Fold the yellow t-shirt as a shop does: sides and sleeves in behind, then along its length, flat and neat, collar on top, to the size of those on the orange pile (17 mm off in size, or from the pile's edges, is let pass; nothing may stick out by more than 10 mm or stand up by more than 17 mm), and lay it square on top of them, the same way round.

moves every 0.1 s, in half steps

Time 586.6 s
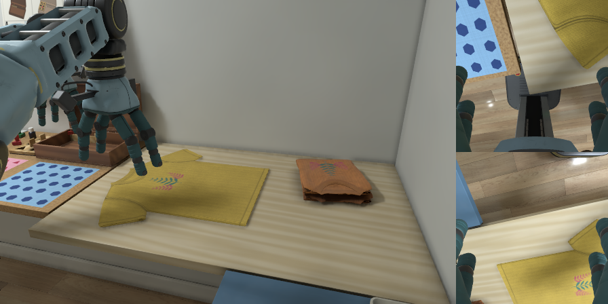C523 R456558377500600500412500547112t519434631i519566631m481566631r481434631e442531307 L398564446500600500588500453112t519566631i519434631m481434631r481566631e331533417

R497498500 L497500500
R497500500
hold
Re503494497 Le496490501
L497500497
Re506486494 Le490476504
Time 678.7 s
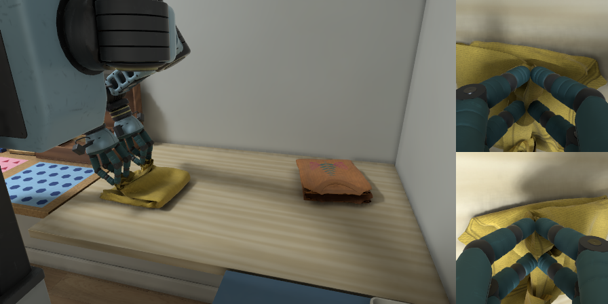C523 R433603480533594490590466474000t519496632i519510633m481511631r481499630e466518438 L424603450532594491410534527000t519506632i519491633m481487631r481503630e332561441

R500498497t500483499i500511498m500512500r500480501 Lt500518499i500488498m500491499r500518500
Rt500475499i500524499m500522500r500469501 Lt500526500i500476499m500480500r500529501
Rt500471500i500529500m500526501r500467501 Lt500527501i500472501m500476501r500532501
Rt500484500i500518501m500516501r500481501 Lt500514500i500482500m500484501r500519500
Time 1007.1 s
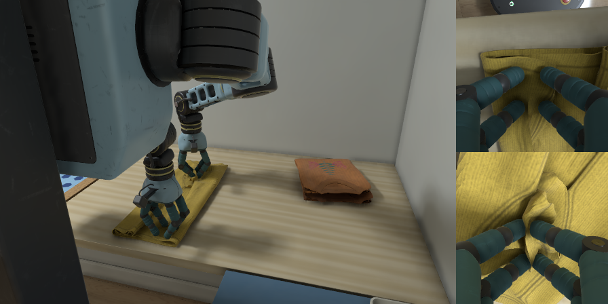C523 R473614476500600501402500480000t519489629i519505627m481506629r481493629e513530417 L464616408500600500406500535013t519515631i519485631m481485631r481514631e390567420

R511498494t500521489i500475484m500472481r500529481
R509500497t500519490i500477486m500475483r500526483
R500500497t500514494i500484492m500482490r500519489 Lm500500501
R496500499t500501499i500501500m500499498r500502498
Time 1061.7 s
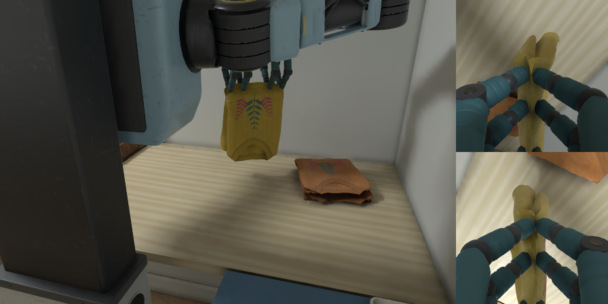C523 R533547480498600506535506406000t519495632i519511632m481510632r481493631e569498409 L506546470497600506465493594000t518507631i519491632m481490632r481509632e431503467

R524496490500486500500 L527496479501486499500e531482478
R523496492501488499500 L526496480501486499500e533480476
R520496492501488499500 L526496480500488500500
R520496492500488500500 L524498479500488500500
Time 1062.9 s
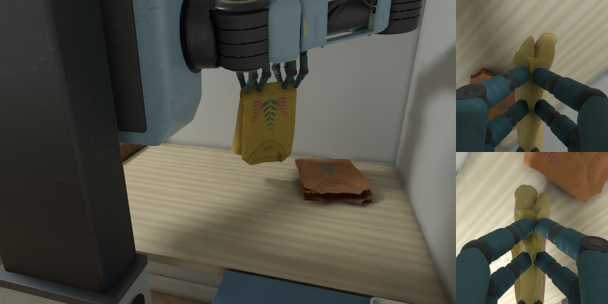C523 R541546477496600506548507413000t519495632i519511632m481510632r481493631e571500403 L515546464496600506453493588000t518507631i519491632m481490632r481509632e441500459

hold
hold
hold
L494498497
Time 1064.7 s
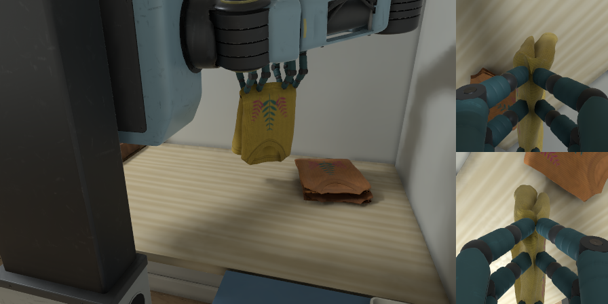C523 R541546477496600506548507413000t519495632i519511632m481510632r481493631e571500403 L515546464496600506453493588000t518507631i519491632m481490632r481509632e441500459

Re493456496
Re489440494
Re484436496
Re479432496
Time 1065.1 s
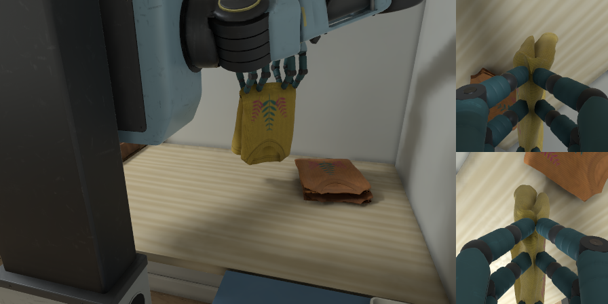C523 R541546477496600506549507413000t519495632i519511632m481510632r481493631e570491402 L515546464496600506453493588000t518507631i519491632m481490632r481509632e441500459

Re475430497
Re467426498
Re462426501
Re459430504
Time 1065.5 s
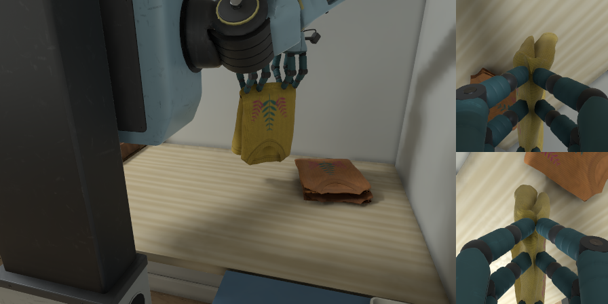C523 R541546477496600506548507413000t519495632i519511632m481510632r481493631e565478402 L515546464496600506453493588000t518507631i519491632m481490632r481509632e441500459

R499496499
hold
hold
hold
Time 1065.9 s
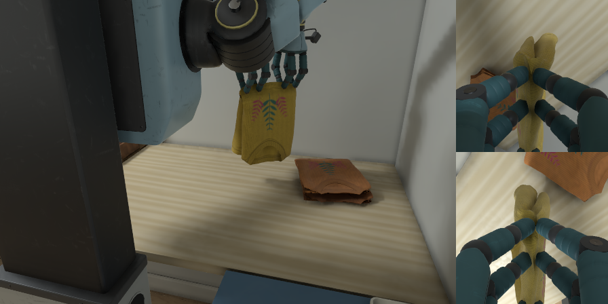C523 R541546477496600506548507413000t519495632i519511632m481510632r481493631e561473402 L515546464496600506453493588000t518507631i519491632m481490632r481509632e441500459

hold
hold
B500500497
B502500488
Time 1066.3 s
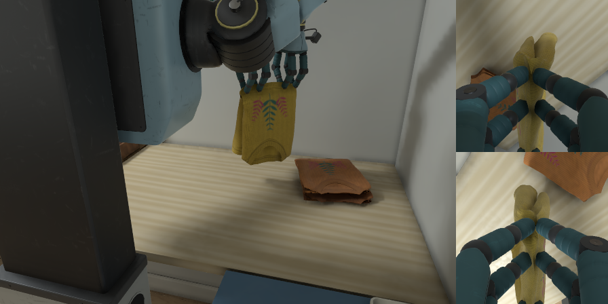C523 R541546477496600506548507412000t519495632i519511632m481510632r481493631e561473402 L516546464496600506453493588000t518507631i519491632m481490632r481509632e441500459

B505500474
B508499459
B510498447
B512498436
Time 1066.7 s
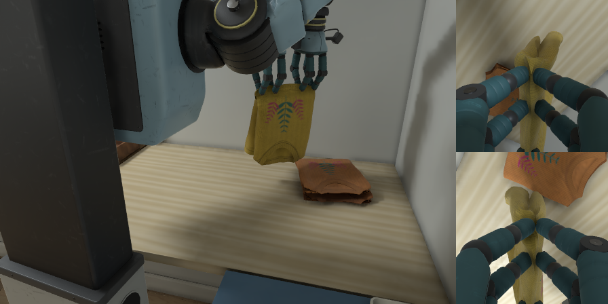C523 R554546467497600506537507407000t519495632i519511632m481510632r481493631e564473392 L527546457497600506464493593000t518507631i519491632m481490632r481509632e451500462

B513498429
B513498424
B513498423
B513498425
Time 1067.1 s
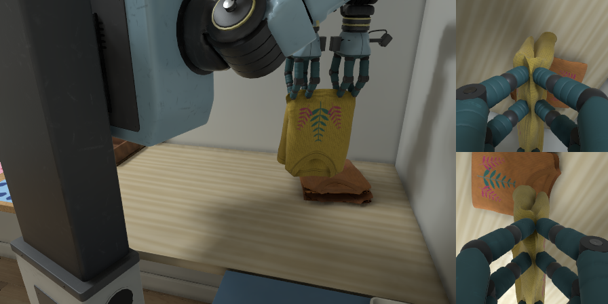C523 R572546450498600507518507402000t519495632i519511633m481510632r481493631e567473371 L543546445498600507483493598000t518507631i519491632m481490632r481509632e471500464

B513498430
B512498438
B510499449
B507499462
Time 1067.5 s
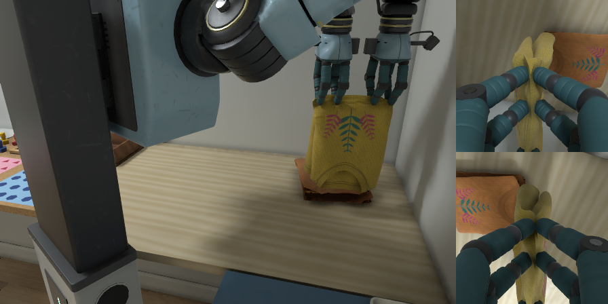C523 R586546428499600507499507400000t519495632i519511633m481510632r481493631e566473354 L557546429500600507502493600000t518507631i519491632m481490632r481509632e488500462

B504499476
B501500489
hold
hold
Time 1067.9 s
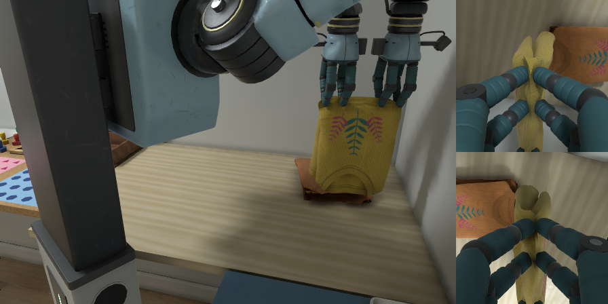C523 R587546425500600507496507400000t519495632i519511633m481510632r481493631e565473349 L558546426500600507505493600000t519507631i519491632m481490632r481509632e492500462

hold
hold
hold
hold
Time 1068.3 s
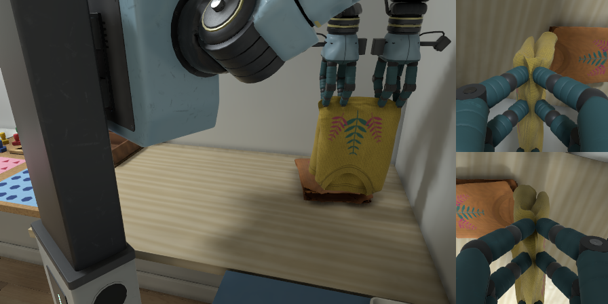C523 R587546425500600507496507400000t519495632i519511633m481510632r481493631e565473350 L558546427500600507505493600000t519507631i519491632m481490632r481509632e492500461

hold
hold
hold
hold
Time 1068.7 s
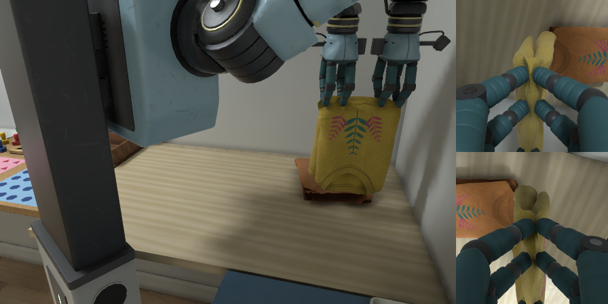C523 R587546425500600507496507400000t519495632i519511633m481510632r481493631e565473350 L558546427500600507505493600000t519507631i519491632m481490632r481509632e492500461

hold
hold
hold
hold
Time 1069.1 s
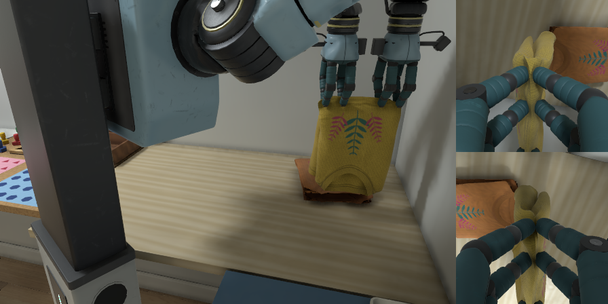C523 R587546425500600507496507400000t519495631i519511633m481510632r481493631e565473350 L558546427500600507505493600000t519507631i519491632m481490632r481509632e492500461

hold
hold
R494504497499502499500 L497504497
R494508494e507510499 L496510493497500500500
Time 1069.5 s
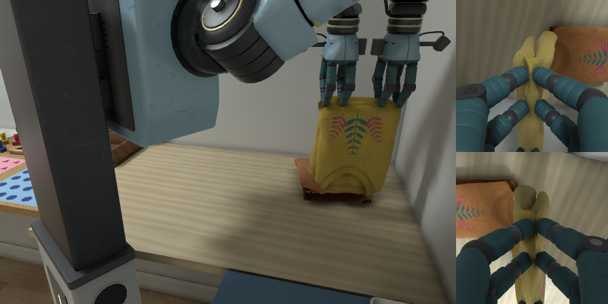C523 R587546425500600507496507400000t519495631i519511633m481510632r481493631e565473350 L558546427500600507505493600000t519507631i519491632m481490632r481509632e492500461

R494512494497502500500e509516497 L496514490
R496512493497498500500e511520497 L494516489496498499500
R496514493e510520499 L496516490
R494516494497496500500e511520497 L496516490497496500500
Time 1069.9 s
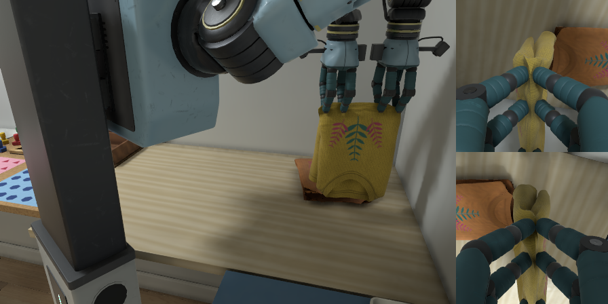C523 R587549423500600505496505400000t519495631i519511633m481510632r481493631e567476349 L558549425500600505504495600000t519507631i519491632m481490632r481509632e492502462

R494518494e511520500 L494516491497498500500
R496518496497498500500e511520500 L494518491497498500500
R496520496e511520500 L494520494
R497520497e511522500 L496522496
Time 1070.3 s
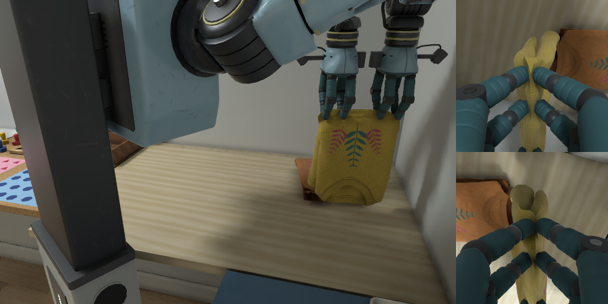C523 R586553423500600504497504400000t519495631i519511633m481510632r481493631e568479348 L558553423500600504503496600000t519507631i519491632m481490632r481509632e493504462

R496524499e510522499 L496524499
R496528499e511526500 L496528499
R496530501501498499500e510524499 L496530501
R497532500503500500500e510524499 L496532501503500500500
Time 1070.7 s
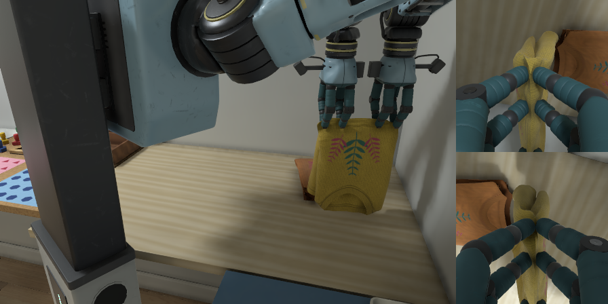C523 R586558423500600504498504400000t519495631i519511633m481510632r481493631e570483348 L558558423500600504503496600000t519507631i519491632m481490632r481509632e493506462

R497528503e508522500 L496528504
R497524506504500499500e508524500 L496524507504500499500
R497520517504500499500e510524507 L497520517504500499500
R497516528506500500500e511526517 L497516528506500500500
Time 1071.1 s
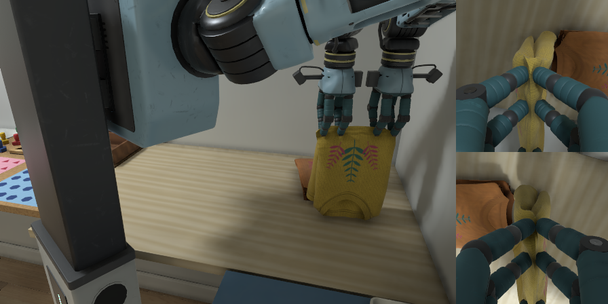C523 R586562424500600506498506400000t519495631i519511633m481510632r481493631e572487348 L558562424500600506502494600000t519507631i519491632m481490632r481509632e493508462

R497514540506500500500e512528524 L497514540506500500500
R498512544507500499500e512530527 L497512545506500500500
R497510545507500499500 L497510545507500499500
R497508545507500499500 L497508545507500499500
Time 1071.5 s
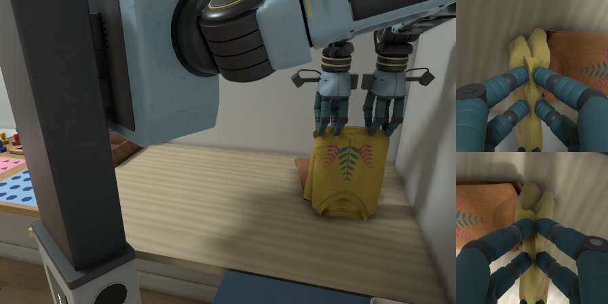C523 R587565432500600509498509400000t519495631i519511633m481510632r481493631e574491353 L558565432500600510502490600000t519507631i519491632m481490632r481509632e492509466

R497508545508500500500 L495508544508500500500
R497508545508500500500 L495508547
R497510545 L495510547507500501500
R497512545507500499500 L498514547506500500500
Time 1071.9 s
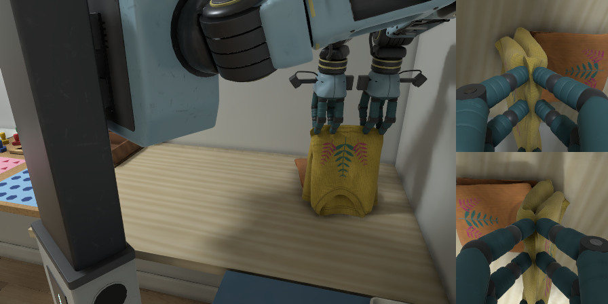C523 R587567440500599513498513401000t519495631i519511633m481510632r481493631e574492359 L558566440500599513502487599000t519507631i519491632m481491632r481509632e490509469

R497516545 L497516545507500499500
R498518544507502499500 L497518545507500499500
R498520544 L495522544
R497522542506500500500 L497524542506500500500
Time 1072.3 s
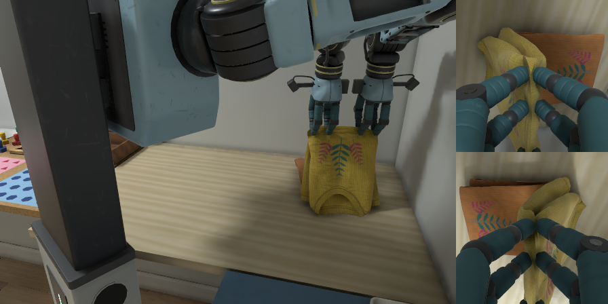C523 R587570448500599516498516401000t519495631i519511633m481510632r481493631e574494365 L558570448500599516502484599000t519507631i519491632m481491632r481509632e489510472

R497522542506500500500 L497524542
R497522542507500499500 L497522542506500500500
R497522542507500499500 L497522542506500500500
R497520540 L497520540506502500500
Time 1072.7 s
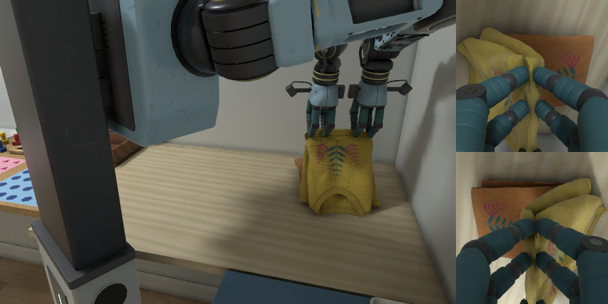C523 R587574455500598519498519402000t519495631i519511633m481510632r481493631e574497372 L558574456500598519502481598000t519507631i519491632m481491632r481509632e488511474

R498520538506500500500 L497520540506502500500
R498518538506500500500 L497518540506500500500
R497520537506500500500 L497518537506500500500
R495518535506500500500 L497518534504500499500
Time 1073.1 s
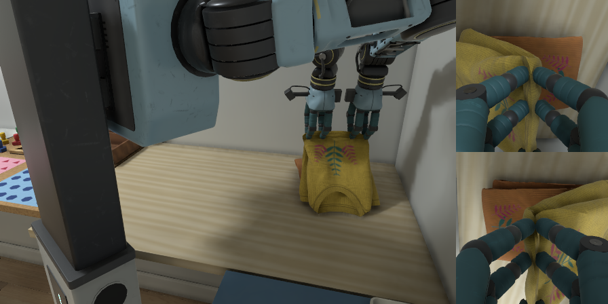C523 R587578462500598522498522402000t519495631i519511633m481510632r481493631e573500377 L559578462500598522502478598000t519507631i519491632m481491632r481509632e487513476

R495518532 L495518532504500499500
R498516530504502499500 L495518532504500499500
R497518528506502497500 L495518530506500500500
R497516525 L498518527
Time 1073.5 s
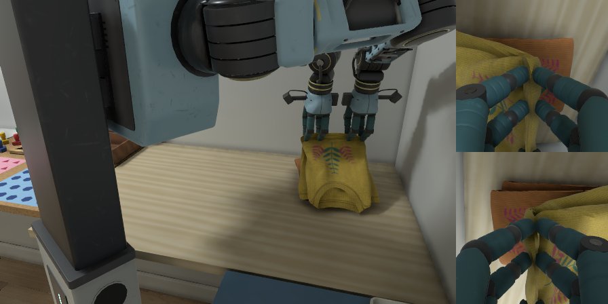C523 R587581467500597524498524403000t519495631i519511633m481510632r481493631e572503382 L559581467500597524502476597000t519507631i519491632m481491632r481509632e486514477

R496518524504500499500 L498518524504500499500
R497516523504500499500 L497516523504500499500
R498516521 L496516521
R497514520503500500500 L496514521504500499500
